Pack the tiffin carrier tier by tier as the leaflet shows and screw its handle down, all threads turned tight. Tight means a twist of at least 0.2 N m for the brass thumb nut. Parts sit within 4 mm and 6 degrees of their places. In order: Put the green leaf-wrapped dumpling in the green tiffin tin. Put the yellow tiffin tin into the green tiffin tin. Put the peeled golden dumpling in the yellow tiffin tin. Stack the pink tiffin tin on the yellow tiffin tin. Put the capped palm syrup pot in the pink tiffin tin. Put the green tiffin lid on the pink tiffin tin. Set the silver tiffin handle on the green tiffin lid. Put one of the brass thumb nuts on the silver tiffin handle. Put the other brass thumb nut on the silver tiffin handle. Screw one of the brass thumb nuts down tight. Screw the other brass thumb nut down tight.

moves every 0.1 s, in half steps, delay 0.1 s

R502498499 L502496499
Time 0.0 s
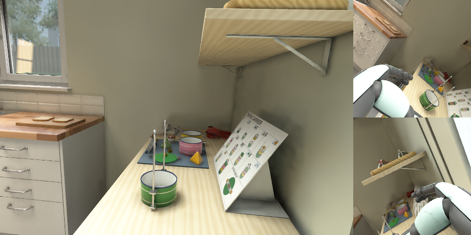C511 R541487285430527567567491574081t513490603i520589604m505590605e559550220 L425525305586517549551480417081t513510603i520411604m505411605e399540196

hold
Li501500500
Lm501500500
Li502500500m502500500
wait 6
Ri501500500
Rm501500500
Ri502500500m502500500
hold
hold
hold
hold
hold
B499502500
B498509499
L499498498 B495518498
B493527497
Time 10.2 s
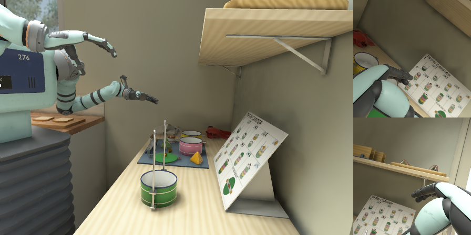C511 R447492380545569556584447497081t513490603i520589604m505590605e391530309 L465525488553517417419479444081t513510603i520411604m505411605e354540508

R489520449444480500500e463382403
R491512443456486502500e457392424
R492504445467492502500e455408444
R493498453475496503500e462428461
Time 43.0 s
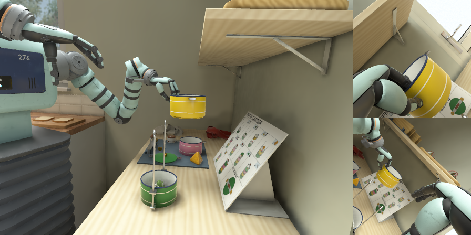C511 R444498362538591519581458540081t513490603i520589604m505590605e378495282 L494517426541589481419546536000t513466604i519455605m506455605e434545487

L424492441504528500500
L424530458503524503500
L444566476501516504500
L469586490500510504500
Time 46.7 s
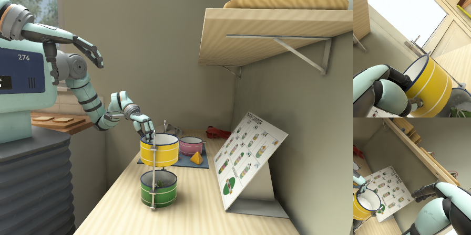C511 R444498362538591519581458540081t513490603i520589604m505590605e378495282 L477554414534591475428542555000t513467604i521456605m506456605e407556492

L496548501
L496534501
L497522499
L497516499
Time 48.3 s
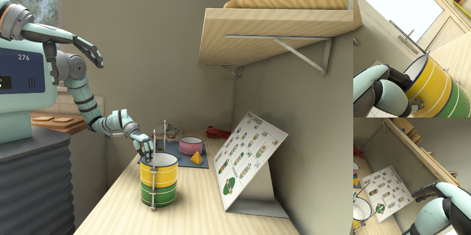C511 R444498362538591519581458540081t513490603i520589604m505590605e378495282 L477570414534591474428542555004t513470604i521453605m506453605e399558493

Lt500506500m500493500
Lt500504500i499495500
hold
hold
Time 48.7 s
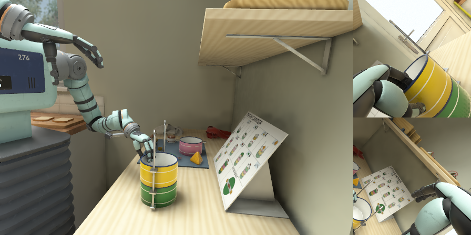C511 R444498362538591519581458540081t513490603i520589604m505590605e378495282 L477570414534591474428542555016t513475604i520447605m506446605e399558493

Li500499500
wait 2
L498468501
L498440501t500504500i500496500m500496500
L501420497500494500500t500509500i500491500m500490500
L507410497500488500500t500514500i500486500m500485500
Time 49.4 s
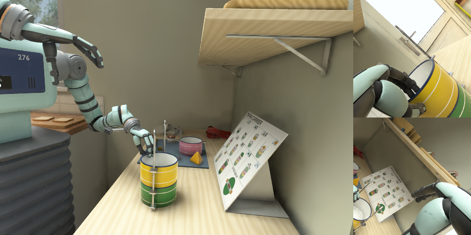C511 R444498362538591519581458540081t513490603i520589604m505590605e378495282 L477564414534590474428543555018t513476604i520445605m506445605e402557493

L520414503497478497500t500517500i500483500m499483500
L534426511494468496500t500517500i500483500m499484500
L545444530494464496500
L553462550493462498500t500507500m500494500
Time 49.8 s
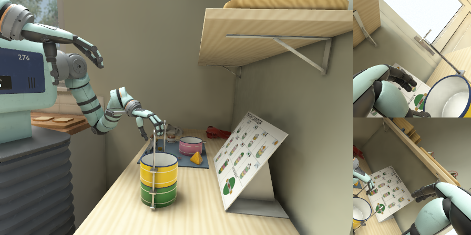C511 R444498362538591519581458540081t513490603i520589604m505590605e378495282 L482546415539589478421545541054t513493604i520427605m505427605e410559483

L558480568492462501500
L559494583493464505500
L561504588495464508500
L561512588494464513500
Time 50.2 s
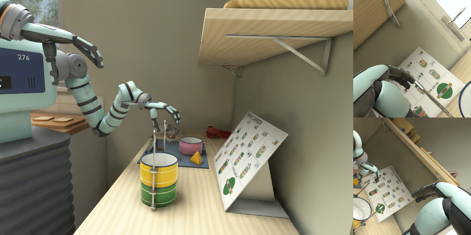C511 R444498362538591519581458540081t513490603i520589604m505590605e378495282 L494541429542589484412545516066t513500604i520421605m505421605e413559478

L558520587496464517500
L555526584497466516500
L554534580498466518500
L552538576499466520500
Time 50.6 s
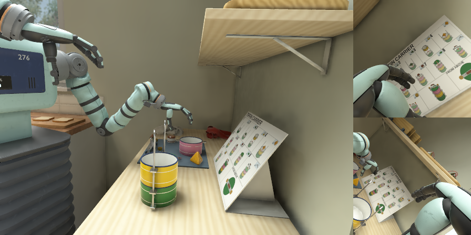C511 R444498362538591519581458540081t513490603i520589604m505590605e378495282 L507546447535593490406534490067t513500604i520421605m505421605e418558477

L550542569499468520500e535484495
L546548564500468522500e537482497
L543552558500468522500
L542554555501468521500
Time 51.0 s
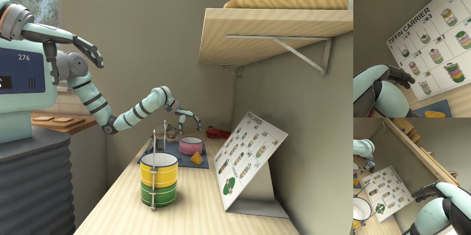C511 R444498362538591519581458540081t513490603i520589604m505590605e378495282 L518556463521598495407518467067t513500604i520421605m505421605e426555475

L539558547503470520500
L536560540503472520500
L526556529502476516500
L515544518502482510500
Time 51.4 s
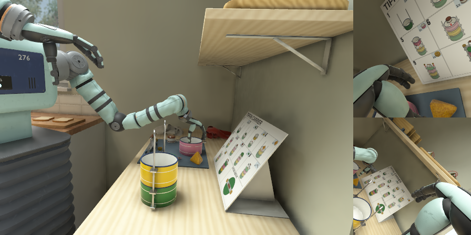C511 R444498362538591519581458540081t513490603i520589604m505590605e378495282 L527569473505600499415504447067t513500604i520421605m505421605e435549472

L506524511502490506500
L501506504
L498498501
hold
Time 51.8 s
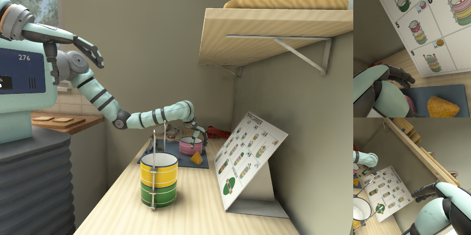C511 R444498362538591519581458540081t513490603i520589604m505590605e378495282 L529576476499600500420499440067t513500604i520421605m505421605e438547470

L498502501
L498524501
L497546499
L499556498
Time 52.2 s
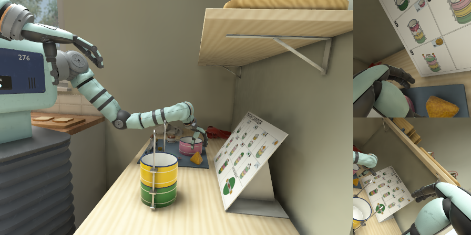C511 R444498362538591519581458540081t513490603i520589604m505590605e378495282 L529578476499600500420500440067t513500604i520421605m505421605e438547471

L498554501
L497542499
L497528499
L498520501
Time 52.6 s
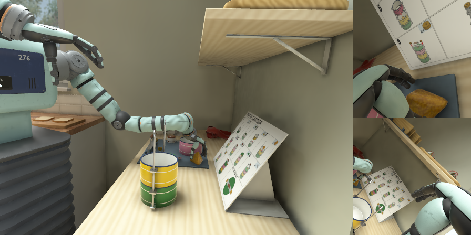C511 R444498362538591519581458540081t513490603i520589604m505590605e378495282 L530590476499600500420500440067t513500604i520421605m505421605e437548471

L498516501
L497508499
L497500499
hold
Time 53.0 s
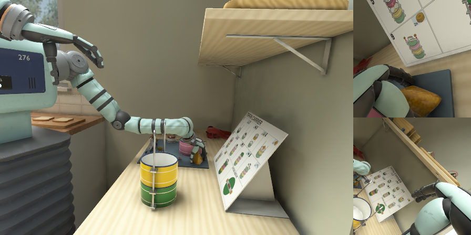C511 R444498362538591519581458540081t513490603i520589604m505590605e378495282 L530594476500600500420500440067t513500604i520421605m505421605e437548471

Lt500493500i500506500m500506500
Lt500487500i500512500m500511500
Lt500487500i500512500m500512500
Lt500489500i500511500m500512500
Lt500498500i499500500m500499500
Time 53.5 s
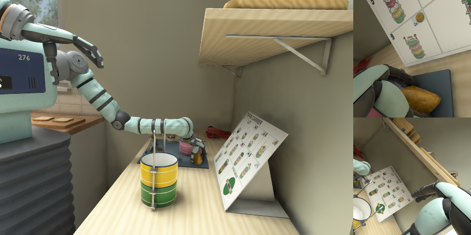C511 R444498362538591519581458540081t513490603i520589604m505590605e378495282 L530594475500600500420500440051t513492604i520429605m505428605e437548471

Lt500493500i499501500m500500499
Lt501492500
Lt501491500i500504500m500503500
Lm500504500
Li500505500
hold
L498492501
L498486501
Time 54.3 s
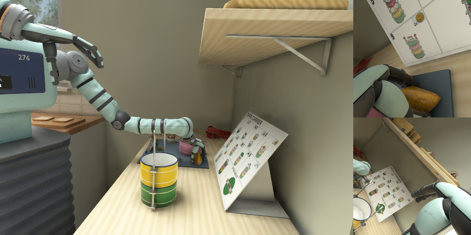C511 R444498362538591519581458540081t513490603i520589604m505590605e378495282 L530594475500600500420500440048t513490605i520431605m505429605e437548471

L498476501e500496506
L497468499t500493499i499505499m500504499
L497462499
L497460499
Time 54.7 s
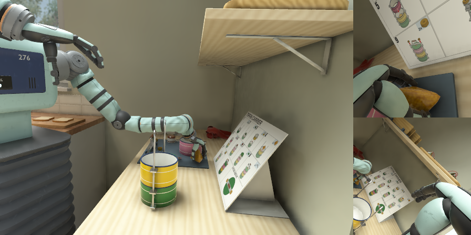C511 R444498362538591519581458540081t513490603i520589604m505590605e378494282 L530590476500600500420500440045t513489605i521432605m505430605e437548472

L497466499
hold
L498494501
hold
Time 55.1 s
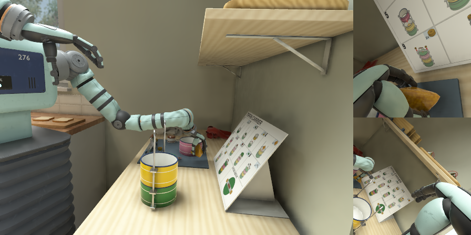C511 R444498362538591519581458540081t513490603i520589604m505590605e377495282 L530585475500600500420500440044t513488604i520433605m505431605e437548471

hold
L500472487499510498500
L503446473499518496500
L504436454499526496500t500492499i499504500m501505500
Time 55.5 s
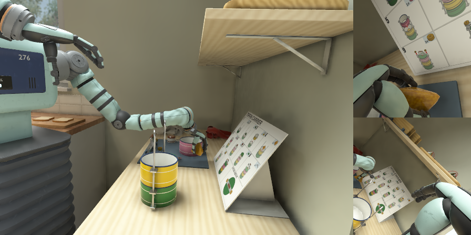C511 R444498362538591519581458540081t513490603i520589604m505590605e378495282 L530581474501600500417500444044t513488604i520433605m505431605e437548472

L504438432497534497500
L501442418497536497500
L497446413497536497500e511494483
L492452411497538497500
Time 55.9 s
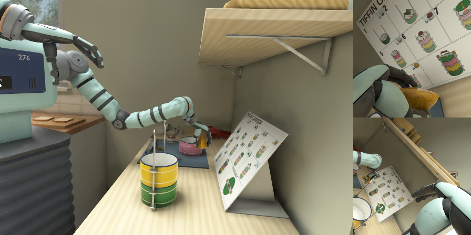C511 R444498362538591519581458540081t513490603i520589604m505590605e377495282 L531568458503600497406502466043t513488604i520433605m505431605e438547468

L486456411497538497500
L477458410497538497500
L471462411499538496500
L463466413499538498500
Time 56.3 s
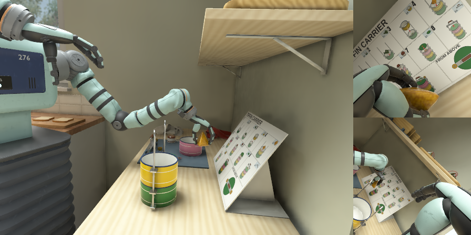C511 R444498362538591519581458540081t513490603i520589604m505590605e378495282 L528559438504600495400504494042t513488604i520433605m505432605e439547464

L456468418499536498500
L449470421499536498500
L443474428501538497500
L437480434502538499500e488510490
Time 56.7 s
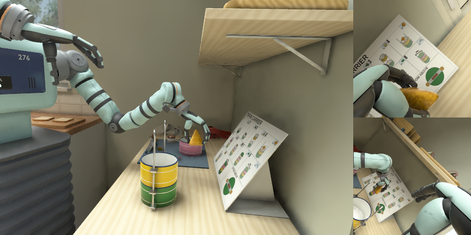C511 R444498362538591519581458540081t513490603i520589604m505590605e378495282 L518553420505600494403506522042t513487604i520434605m505432605e438548458

L430484439502538499500
L422490446502538499500
L418498454503536501500
L416514465503536501500
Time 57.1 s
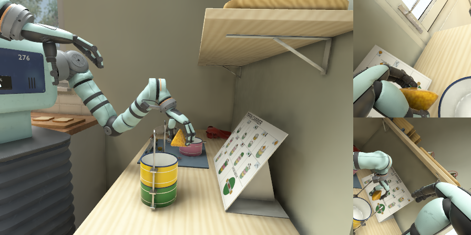C511 R444498362538591519581458540081t513490603i520589604m505590605e378495282 L502551407506600495413507549042t513487604i520434605m505432605e434552456

L421532477503534501500
L448548487501522502500
L477558496499510503500
L492562501499504503500
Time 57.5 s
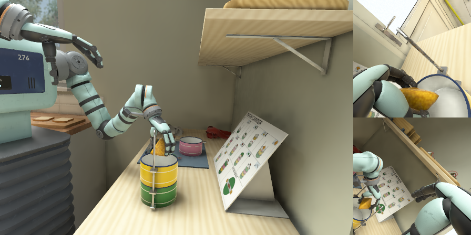C511 R444498362538591519581458540081t513490603i520589604m505590605e378495282 L489559402505600496425506566042t513487604i520434605m505432605e425557459

L496560501
L498550501
L498540501500500500500
L497532503
